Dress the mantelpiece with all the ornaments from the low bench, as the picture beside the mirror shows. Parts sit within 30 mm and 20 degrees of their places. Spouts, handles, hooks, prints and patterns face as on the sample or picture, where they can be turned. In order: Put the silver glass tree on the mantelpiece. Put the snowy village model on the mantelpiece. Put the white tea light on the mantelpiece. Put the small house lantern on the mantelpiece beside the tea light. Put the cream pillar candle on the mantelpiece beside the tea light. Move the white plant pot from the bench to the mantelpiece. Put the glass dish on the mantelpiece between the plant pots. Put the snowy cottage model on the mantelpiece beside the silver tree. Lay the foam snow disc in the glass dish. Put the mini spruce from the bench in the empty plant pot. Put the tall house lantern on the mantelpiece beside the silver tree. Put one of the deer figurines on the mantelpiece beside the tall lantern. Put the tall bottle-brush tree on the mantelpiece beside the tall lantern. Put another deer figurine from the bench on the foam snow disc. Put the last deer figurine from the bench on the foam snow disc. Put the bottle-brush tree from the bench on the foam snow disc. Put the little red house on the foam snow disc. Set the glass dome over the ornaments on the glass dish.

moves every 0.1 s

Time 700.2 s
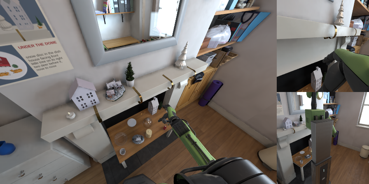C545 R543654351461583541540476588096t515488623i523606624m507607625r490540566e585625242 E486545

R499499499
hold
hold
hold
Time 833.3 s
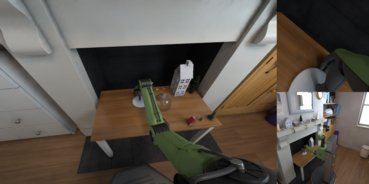C545 R501646383502600492476508597039t515520624i524574625m506574625r490540566e527618299 E486545

R507502472t501498500
R507502472
R507502472
R507502473t500499500
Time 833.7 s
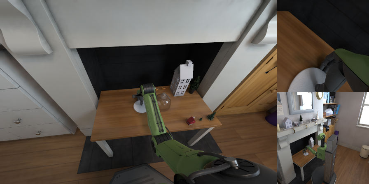C545 R504646372502600492476508597041t516518624i524574625m506574625r490540566e529625290 E486545

R507502473
R507502472
R507502472
R507502472i499501501
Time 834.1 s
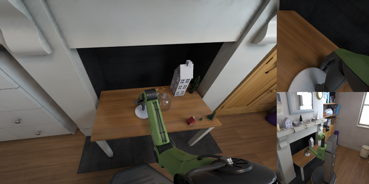C545 R507646360502600492476508597041t516518624i524574625m506574625r490540566e531630281 E486545

R507502472t499500501
R507502472
R507502472
R507502472
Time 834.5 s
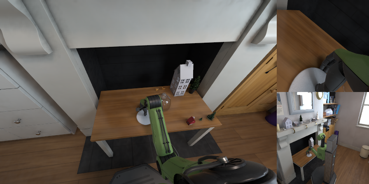C545 R510646349502600492476508597041t515519625i523575626m506575626r490540566e534634272 E486545

R507502472
R507502472
R507502473t500500499i501499499
R507502474
